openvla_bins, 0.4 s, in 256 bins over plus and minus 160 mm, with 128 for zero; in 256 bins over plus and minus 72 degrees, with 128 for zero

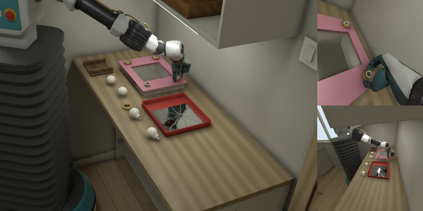R 91 -139 1989, -6 83 55, 43 -47 77, 35, tips 15 20 124, 24 71 125, 6 71 125, -10 42 56, -22 41 51. Base. Camera 1033, 6 -83 -55

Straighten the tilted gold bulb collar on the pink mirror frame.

128 128 128 128 128 128 156 128 112 128 128 144 128 128 144 128 128 128 130 128 128 130 128 128 128
